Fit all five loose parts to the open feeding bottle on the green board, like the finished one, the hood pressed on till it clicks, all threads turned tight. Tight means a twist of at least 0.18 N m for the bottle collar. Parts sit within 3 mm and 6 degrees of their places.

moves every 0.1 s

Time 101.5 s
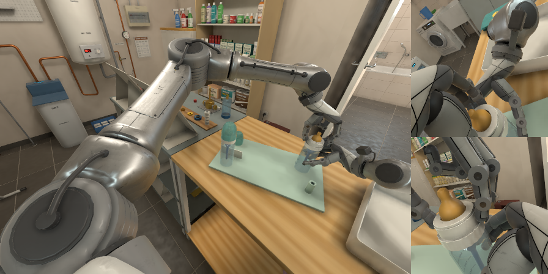C535 R595609360431559543552498585047t513518634i525581635m507582635r489579631e632582232 L596588361500600500403500525046t513482634i526419636m505421635r489453560e485525357

Rt503538489 L499500499500470500500t500501500i500499500m500499500e500466487
Rt503538489 L499499499500462500500t499504500i500495500m500495500r500501501
Rt503537489 L499498499501460500500t499506500i500492500m501490500r500502505
Rt503538489 L500499499501461500500i500494500r500503507
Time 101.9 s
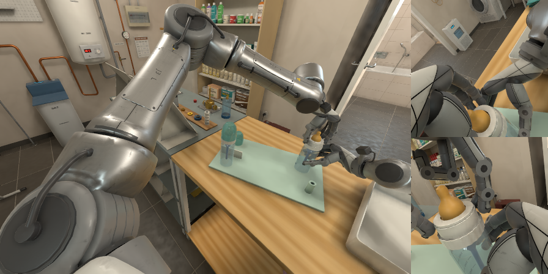C535 R595609361431559543552499586047t513518634i525581635m507583635r489579631e631582232 L595588361499600499403499475054t513485634i526414636m506416635r489454562e486509350

Rt503538489 L500499500501473499500t500502500m501496500r500503507
Rt503537489 L500500500501488499500t500499500r500501506
Rt503537489 Li500500499
Rt503537489
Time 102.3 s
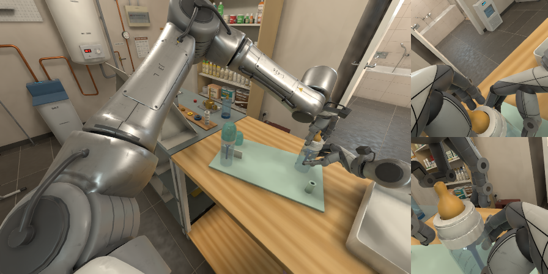C535 R595609361431559543552499586047t513518634i525581635m507583635r489579631e631582232 L596588361500600500412500452059t512487634i526412636m507412635r489456570e489507348

Rt503537489 Lt500499500m500501500r500500501
Rt503537489 L499498499500502500500t501495500i500504500m500504500
Rt503537489 L498498499500504500500t501492500i500507500m500508500
Rt503537489 L498499499500508500500t502490500i500510500m500510500
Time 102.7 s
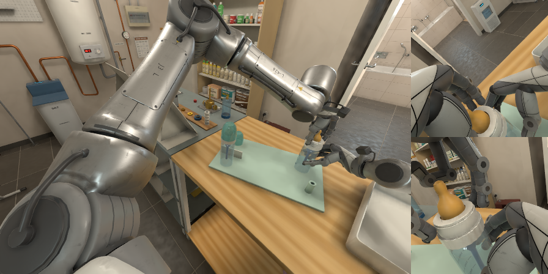C535 R595609361431559543552499586047t513518634i525581635m507583635r489579631e631582232 L596588361500600500411500454051t513483634i526415635m507415635r489456571e488507348

Rt503537489 L499500499500511500500t500498500i500511500m500511500
Rt503537489 L500500500500513500500t500498500i500505500m500504500
Rt503537489 L500500499499514500500t501483497i499505499m500506498r500500498
Rt503537489r500496500 L499500499499515500500t503467492i498510498m500510496r500500497
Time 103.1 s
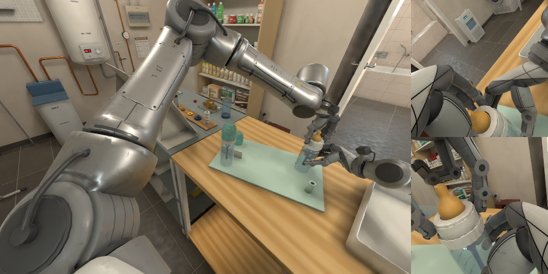C535 R595609361431559543552499585047t513518634i525581635m507583635r489579631e631582232 L596588361500600500404500471045t513482634i526421635m506421635r489456571e487509350

Rt503537489 L499500499500515499500t504461488i498515496m500514494r500500497
Rt503537489 L499500499500515499500t503464489i499517496m500515494r500500497
Rt503537489 L499499498500515500500t503464488i498521495m500518494r500500497
Rt503537489 L499499498500510500500t503465489i498522495r500500497
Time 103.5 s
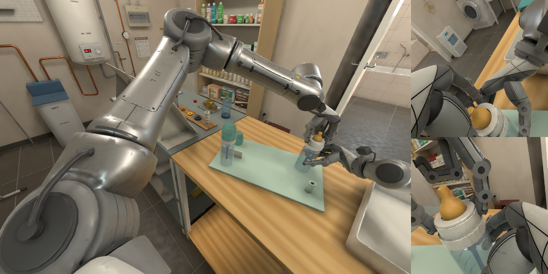C535 R596609361432559543553498585047t513518634i525581635m507582635r489579631e632582232 L595588361500600500400500492041t514477634i525419635m506422635r489456566e485513353

Rt503537489 L499499498500505500500t503465489r500499497
Rt504538489 Lt503465489r500499497e504502500
Rt504538489 Lt503464489r500499497
Rt504538489 L500500498t503464489r500499497
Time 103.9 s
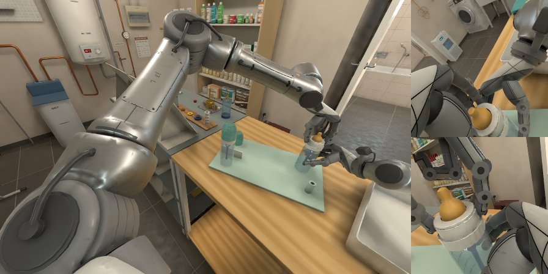C535 R596609361432559544553498585047t513518634i525580635m507582635r489579631e632582231 L595588361500600500400500496041t514478634i525419635m505422635r489455563e485513353

Rt504538489 Lt502469491i499519496m501514496
Rt504538489 L499500498500500500500t500487498i500508499m501506499r500500501
Rt504538489 L499500498500498500500t500501500i500499500m499500500
Rt504538489 L499500498500498500500m500499500
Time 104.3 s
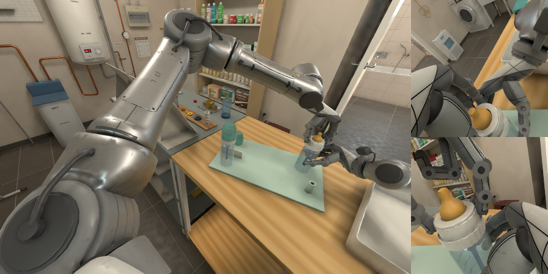C535 R596609361432559544553498585047t513518634i525580635m507582635r489579631e632582231 L596588361500600500400500495042t514478634i525419636m505422635r489455562e485513352

Rt504538489 L499500498500498500500i500499500
Rt504538489r500496499 L499500499500497500500t500500499i500499500m501499500
Rt504538489 L499499499500497500500t500501500i500498500m500498500
Rt504538489 L499490499499496500500t499506500i500494500m500494500r500501502
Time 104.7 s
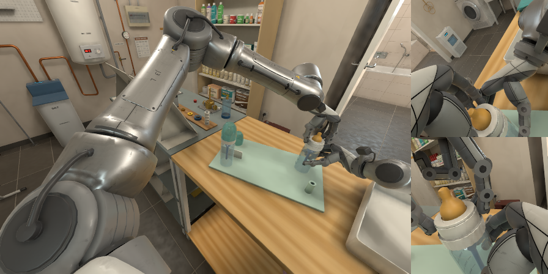C535 R595609361431559543552498585047t513518634i525581635m507582635r489579631e631582232 L595588361500600500401500490047t513481634i525416636m505419635r489455563e485512352

Rt504538489 L499478499498496499500t498510500i500492500m501489500r500501505
Rt504537489 L499466500496495499500t498511500i500490500m502488500r500501506
Rt504537489 L498461501495494499500t498510500i500490500m501489500r500501506e495489495
Rt504537489 L487471510495493498500t499509500i500489500m501490500e487492499
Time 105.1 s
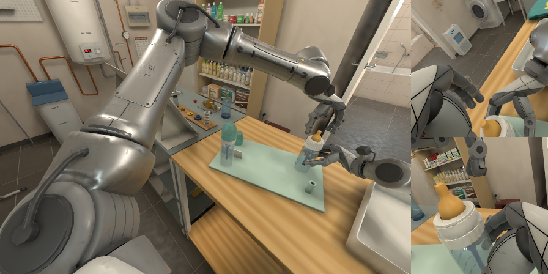C535 R595609361431559543552499586047t513518634i525581635m507583635r489579631e631582232 L595578361502600495401501483067t512491634i525407636m506408635r489456568e483507350

Rt504537489 L474487520495493498500t499509500i500489500m500490500e476501506
Rt503537489 L465504528495493498500t499507500r500500501e470509511
Rt503537489 L462514531494492497500i500497500e469513512
Rt503537489 L462519531494492497500i500501500e469516512
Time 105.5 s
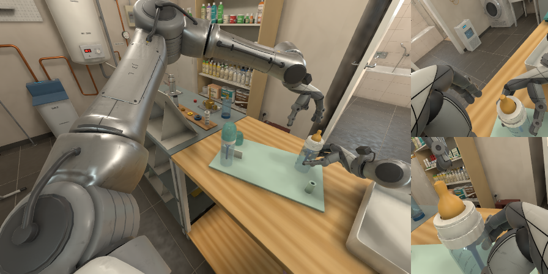C535 R595609361431559543552499586047t513518634i525581635m507583635r489579631e631582232 L583575371507599487404503471090t510501634i525394636m507397635r489457571e469508353

Rt503537489 L461520531494492498500i500502500e470517511
Rt503537489 L462519530494493498500e471517509
Rt503537489 L462519530494493498500
Rt503537489 L462519531495492498500
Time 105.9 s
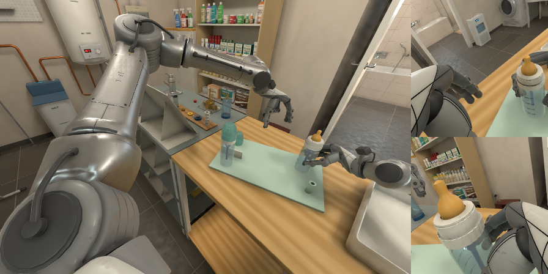C535 R595609361431559543552499586047t513518634i525581635m507583635r489579631e631582232 L567584385512597479408503461089t510502634i525396636m507397635r489457571e455516357

Rt503537489 L462519530495492498500
Rt503537489 L461520530494492498500e478518504
Rt503537489 L461520530494492498500e480517503
Rt503537489 L462519530495492498500e481519503
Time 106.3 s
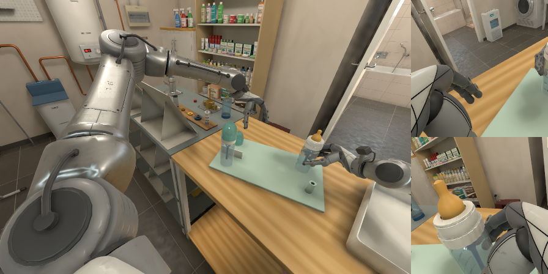C535 R595609361431559543552499586047t513518634i525581635m507583635r489579631e632582232 L550592398519594473414503450089t510502634i525396636m507397635r489457571e444523358

Rt503537489 L463519530495492498500e483520503
Rt503537489 L465522527494493498500e487520503
Rt503537489 L469524523494493498500
Rt503537489 L481524513496494498500
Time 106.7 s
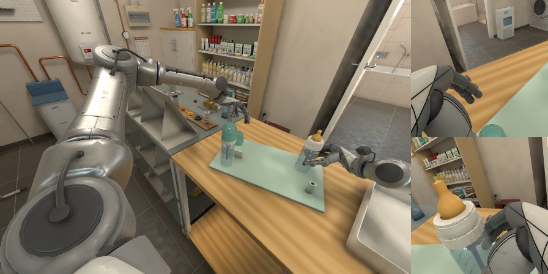C535 R596609361431559542552499586047t513518634i525581635m507583635r489579631e632582232 L536602410525591467420501440089t510502634i525396636m507397635r489457571e436531359

R499501498t503537489 L494523501497495499500
Rt503537489 L501515496
Rt503537489
Rt503537489
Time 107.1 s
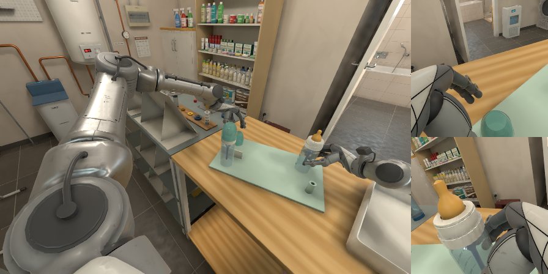C535 R595609360431559543552499586047t513518634i525581635m507583635r489579631e632582231 L534609410527590466423500437089t510502634i525396636m507397635r489457571e436534360

Rt503537489
Rt503537489
Rt503537489
Rt503537489
Rt503537489 L501499498
Rt503537489r501496500
Rt503537489 L501498498
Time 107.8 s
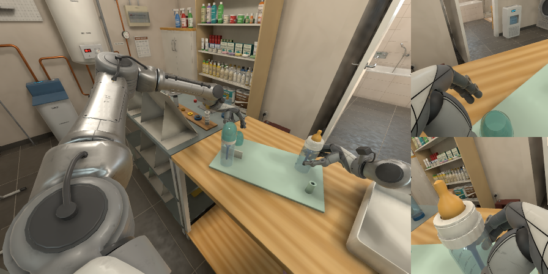C535 R595609360431559542552499586047t513518634i525581635m507583635r489580631e632582231 L534609410527590466423500437089t510502634i525396636m507397635r489457571e436534360

Rt503537489
Rt503537489 L500499498
Rt503537489 L501502497t500498500i500501500m500503500
Rt503537489 L503508495t501495500i500505500m500506500
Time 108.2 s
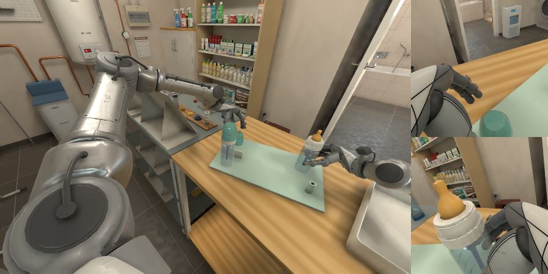C535 R595609360431559542552499586047t513518634i525581635m507583635r489580631e632582231 L535610410527590466422500437087t510501634i525397636m506398635r489457571e436534360

Rt503537489 L505513493t501492500i500508500m500509500
Rt504537489 L505516492t502490500i500510500m500510500
Rt504537489 L505516492t502489500i500510500m500511500
Rt504537489 L505514493t502489500i500510500m500511500e510504503
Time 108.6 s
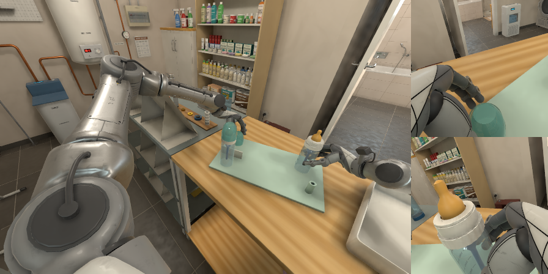C535 R595609360431559542552499586047t513518634i525581635m507583635r489580631e632582231 L537617407527590466422500437063t512489634i525409636m506411635r489457571e438536361

Rt504537489 L504510494t502490500i500510500m500511500
Rt504537489 L502504496t502490500i500511500m500511500
Rt504537489 Lt500499500i500501500m500501500
Rt504537489 Lt500488498i500503499m500505498r500499498
Rt504537489 Lt501477496i499508498m500509497r500500497
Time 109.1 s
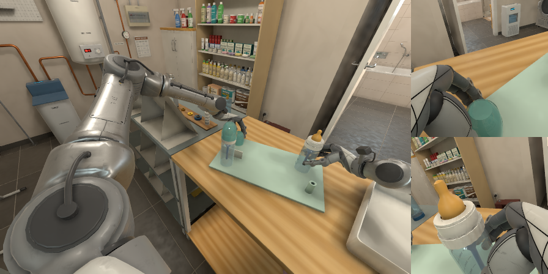C535 R595609360431559542552499586047t513518634i525581635m507583635r489580631e632582232 L538618406527590466422500437052t513484634i525416636m507416636r489457571e439535361

Rt504537489 Lt502472494i499512498m500513496r500500497
Rt504537489 Lt502474494r500500497
Rt504537489 Lt502472494i499515498m500517496r500500497
Rt504537489 Lt502473494r500500497
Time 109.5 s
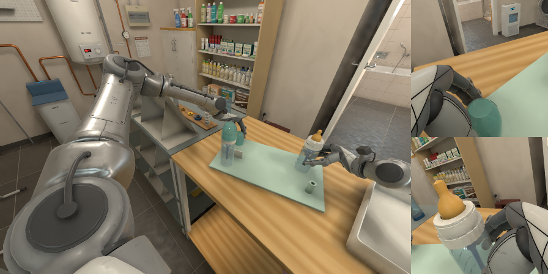C535 R595609360431559542552499586047t513518634i525581635m507583635r489580631e632582232 L538618406527590466422500437047t514481633i526417635m507418635r489456567e439535361

Rt504537489 L500495499500499500500t502473494r500500497
Rt504537489 L500483498500497500500t502472494m499515496r500499497
Rt504537489 L501468498500496500500t502472494r500499497
Rt504537489 L503456496500494500500t502472493r500499497
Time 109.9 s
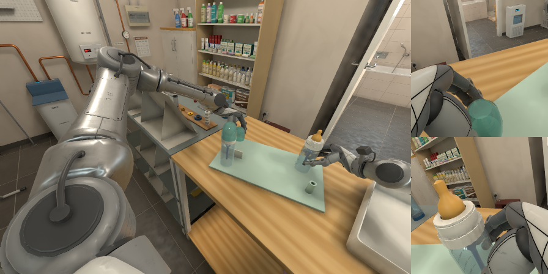C535 R595609360431559542552499586047t513518634i525581635m507583635r489580631e632582231 L538612406529590467425500434046t513481634i526419635m507419635r489456563e438531360

Rt504537489 L507450493500493500500t502472493r500499498e501466490
Rt504537489 L514449487500493500500t502472493
Rt504537489 L522454481500492500500t502472493r500498499
Rt504537489 L529462475500492501500t502472494e516470490
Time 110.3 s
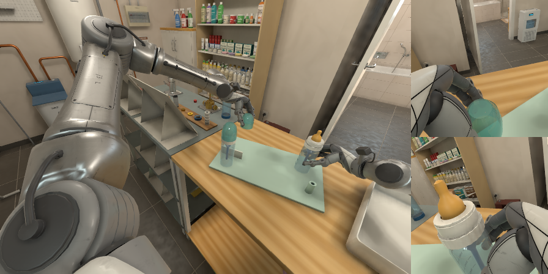C535 R595609360431559542552499586047t513518634i525581635m507583635r489580631e632582232 L545590401533590471434500425046t513481634i526419635m507419635r489454560e439516354

Rt504537489 L533468471500492501500t502472494e515483495
Rt504537489 L537474468500492500500t502472494e516491499
Rt504537489 L538476468500492499500t502472493e521490499
Rt504537489r500495499 L538476467500493499500t502472493
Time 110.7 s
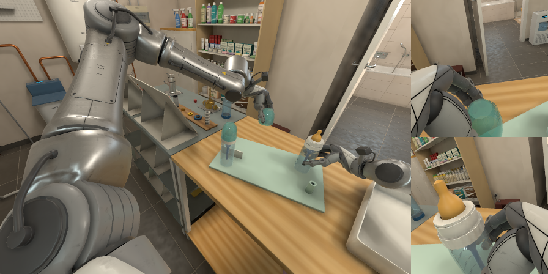C535 R595609360431559542552499586047t513518634i525581635m507583635r489580631e632582232 L559580389535590474442499418046t513481634i526419635m507419635r489453560e445509352

Rt504537489 L538476467500492500500t501472493
Rt504537489 L538476467500492500500t501472493
Rt504537489 L539477467500493499500t501472493e536486494
Rt504537489 L539480467500493499500t501472493e539485492
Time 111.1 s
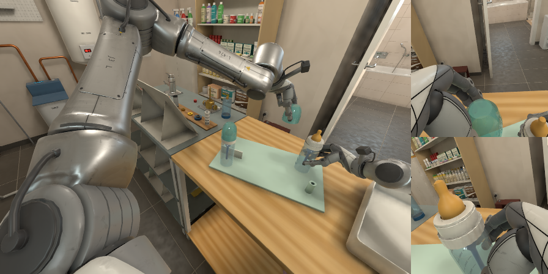C535 R595609360431559542552499586047t513518634i525581635m507583635r489579631e632582232 L577569374539590479453500412046t513481634i526419635m507419635r489453560e457503350

Rt504537489 L540485466500492500500t501472493e543487491
Rt504537489r500496499 L540493465500492500500t501472493e547492491
Rt504537489 L536504469500493500500t501472493e544498493
Rt504537489 L523518480t501472493e533508499
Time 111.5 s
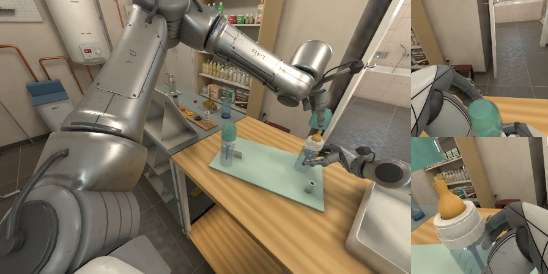C535 R595609361431559543552499586047t513518634i525581635m507583635r489580631e631582232 L593568362540590483463499407046t513481634i526419635m507419635r489453560e474499347

Rt504537489 L511527490t501472493e521515505
Rt504537489 L503528497500500499500t501472493
Rt504537489 L500522499t501472493
Rt504537490 L499511499t501472493
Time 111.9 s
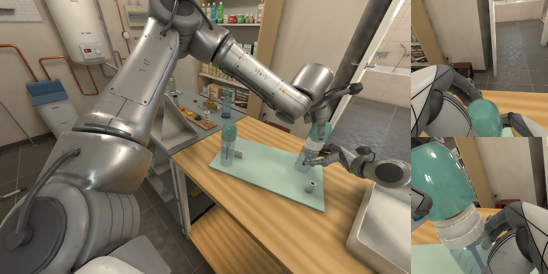C535 R595609360431559543552499586047t513518634i525581635m507583635r489579631e631582232 L595579360541590483463500407047t513481634i526418636m507419635r489453560e480504349

Rt504537489 Lt501472493
Rt504537489 Lt501471493
Rt504537489 Lt501471493
Rt504537490 Lt501470493
Rt504537490 Lt501470493
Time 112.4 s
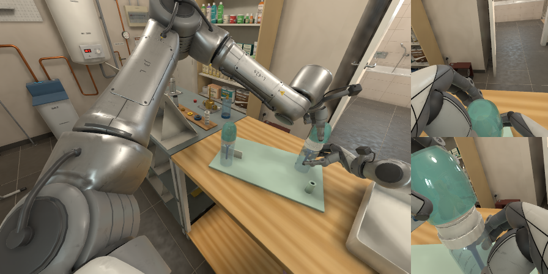C535 R595609361431559543552499586047t513519634i525581635m507583635r489580631e631582232 L595579360541590483463500407049t513483634i526418636m506418635r489453560e479505349

Rt504537489 L498500501t502470493
Rt504537489 Lt502470493
Rt504537489 Lt502470493
Rt504537490 Lt502470493
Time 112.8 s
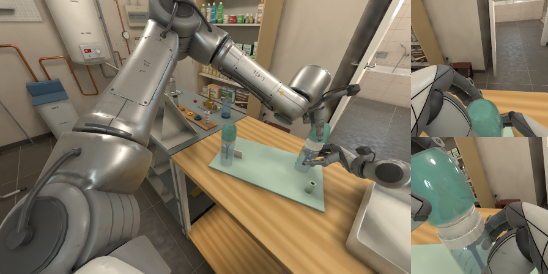C535 R595609360431559543552499586047t513519634i525581635m507583635r489580631e631582232 L595579360541590483463500407049t513483634i526418636m506418636r489453560e479505350

Rt504537490 Lt502470493
Rt504537490 Lt502470493
Rt504537489 L499500500501499501500t502470493
Rt504537489 L500501500502499503500t502470493
Rt504537489 L500503500t502470493
Rt504537490 L500504500t502470493
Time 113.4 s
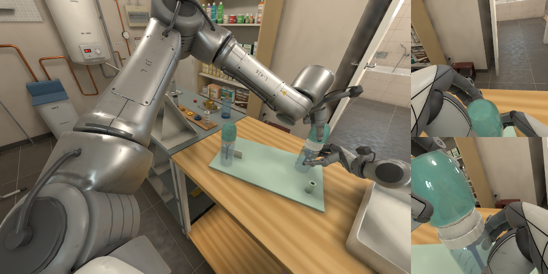C535 R595609361431559543552499586047t513519634i525581635m507583635r489580631e631582232 L595580361539591485464500407049t513483634i526418636m506418636r489453560e481505349

Rt504537490 L499505500t502470493
Rt504537490r500497500 L499505499t502470493
Rt504537489 L499505499t502470493
Rt504537489 L500505499t502470493
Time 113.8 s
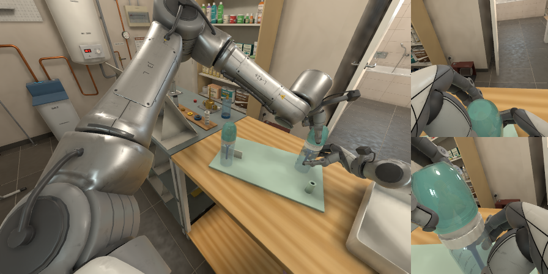C535 R595609360431559543552499586047t513519634i525581635m507583635r489580631e631582232 L594582361538591485464500407049t513483634i526418636m506418636r489453560e481506350

Rt504537490r501496500 L500505499t502470493
Rt504537490i498480495 L500505499t502470493
Rt504537490 L499505499t502470493
Rt504537489 L499505499t502470493i498514497
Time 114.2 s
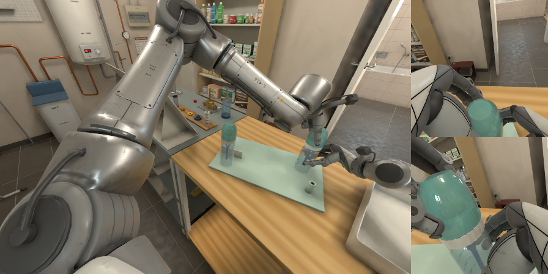C535 R595609360431559543552499586047t513518634i525581635m507583635r489580631e631582232 L595585361539591485464500407049t513483634i526418636m506418635r489453560e481508351

Rt504537489r500495499 L499506500t502470493
Rt504537489 L499508500t502470493e505504501
Rt504537489 L499510499t502470493
Rt504537490r500496499 L499512499t502469494m500515496
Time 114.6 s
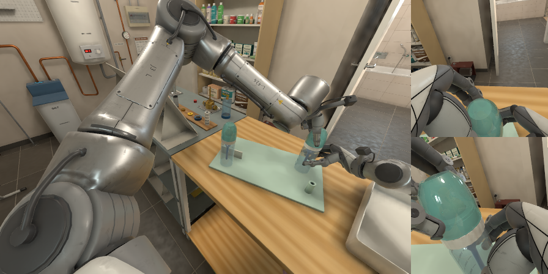C535 R595609361431559543552499586047t513519634i525581635m507583635r489580631e632582232 L595585361539591485464501407049t513483634i526418635m507418635r489453560e482508351

Rt504537490 Lt503470494
Rt504537489 Lt503470494
Rt504537489 Lt503470494
Rt504537489 Lt503470494
Rt504537490 Lt502470494
Rt504537490 L500506499t502470494
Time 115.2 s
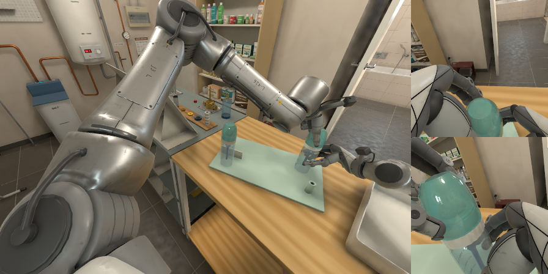C535 R596609361431559543552499586047t513519634i525581635m507583635r489580631e632583232 L595586361539591485464501407049t513483634i526417635m507418635r489453560e482508351

Rt504537489 L500500499t502470494
Rt504537490 L500497499t503470494
Rt505537490 L499495499t503470494
Rt505537490 L499494499t503470493
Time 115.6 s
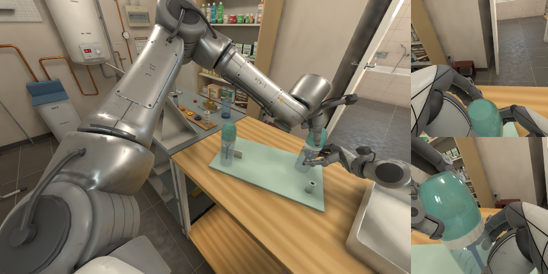C535 R595609360431559543552499586047t513518634i525581635m507583635r489580631e631582232 L595585361538591485464500407050t513483634i526417635m507418635r489453560e481507350

Rt505537489 Lt503470493
Rt505537489 Lt503469493
Rt505537490 Lt503469493
R499499499t505537490 Lt503469493
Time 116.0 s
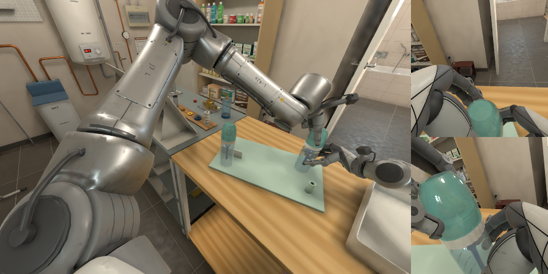C535 R595609360431559543552498586047t513518634i525581635m507583635r489580631e631582231 L595584361538591485464500407050t513483634i526418635m507418635r489453560e481507350

R499499499t505537490 Lt503469493
Rt505537489 Lt503469493
Rt505537489 Lt502469493
Rt504536490i497481495m499489498r500497500 Lt502471494i498513498m500515496
R499502499t502518497i499491498m500495499r500498500 L499499499t501486498i499506499m500507498
R498503499t500499500i501500500m501500500r500499500 L498500499t500501500i500500499m500501500
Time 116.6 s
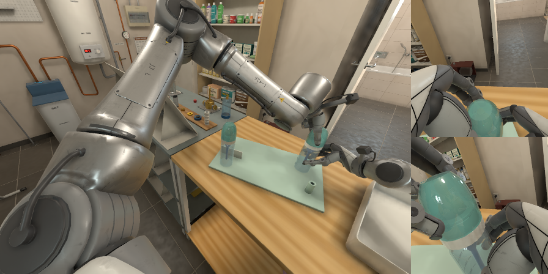C535 R595609361431559543552498586048t513518634i525581635m507583635r489580631e631582232 L595584361538591485464500407051t513484634i526417635m507417635r489453560e481507350

R498503499500499500500i501500500m500501500r500501500 L498500499500499500500i500499500m500499500
Ri500501500
R499501499500499500500t500501500i499501500m500501500r500502500 L499499499500499500500t500499500i500499501m500499500
R499500499500499500500t500499500i499501500m500501500r500502500 L499499499500499500500t500501500i500499500m500499500
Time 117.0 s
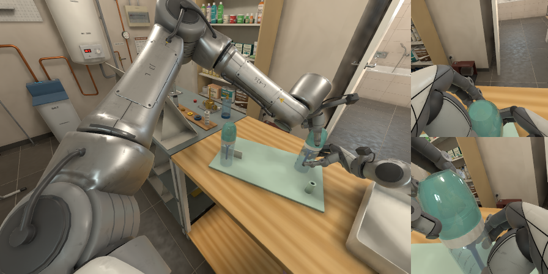C535 R595610360431559541550498586052t513516634i526583635m507585635r489582631e631583232 L594584361539591486465500406055t513486634i526415636m507416636r489453560e481507350

R504498496t499495500i499505500m500505500r500506500 L498492499t499504500i500495500m500495500r500501501
R513494491t499492499i499509500m500509500r500509500 L496480500t499507500i500492500m500491500r500502505
R520491486t499491500i499513500m499511500r500511500 L493468501t499508500i499490500m500490500r500503507
R523489483t499492500i500511500m499511500r500511500 L490459501t499508500i499490500m500490500r500503507e488478489
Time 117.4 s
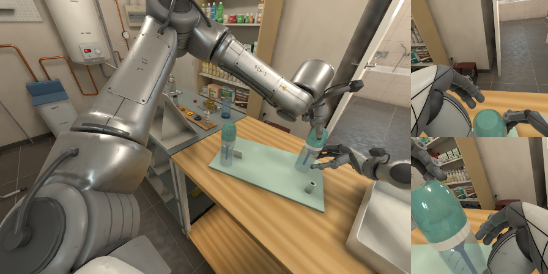C535 R601607356430559541550498586071t512508634i524595635m507595635r489592631e632584228 L592575361539591486465500406071t511493634i526406636m507406636r489456566e478503349

R524487482t499492500i500510500m499510500r500511500 L480459499t499509500i499489500m500490500r500501506
R527482482t499491500i500509500m500510500r500511500 L467465496t499508500i500491500m500491500r500500504
R528477482i500506500r500508500 L458471496
R527472482m500503500 L454474495
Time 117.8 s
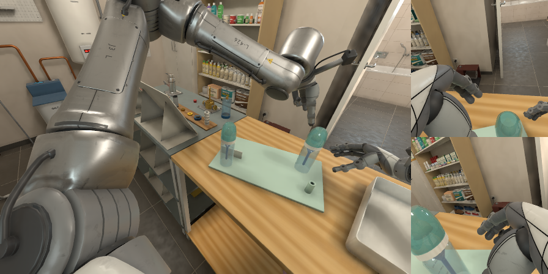C535 R613600349430559541550499586091t510498634i525605636m506606635r489604631e636582221 L579560360539591486465501406090t510502634i526396636m507396636r489456571e464495345

R524474484m500499500 L459480495r500500501e462492493
R518480487m500499500 L468485496500500501500
R511488492 L481491497
R505494497
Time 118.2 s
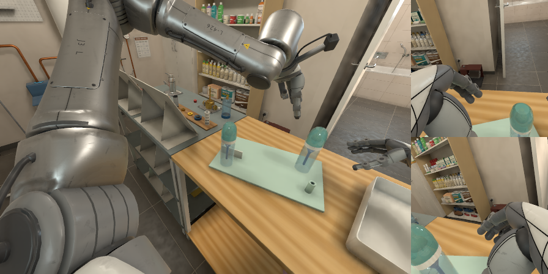C535 R620592345430559541550498587091t510497634i525605636m506605635r489605631e638578217 L568555359539591486466501406091t510502634i526396636m507396636r489456571e450493343

hold
L499500500
hold
hold
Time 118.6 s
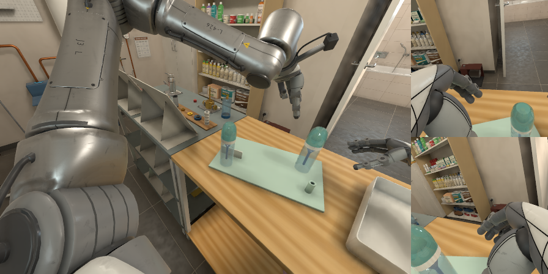C535 R621592345430559541550499587091t510497634i525605636m506605635r489605631e638578216 L567555359539591486466500406091t510502634i526396636m507396636r489456571e449493343

hold
hold
hold
hold
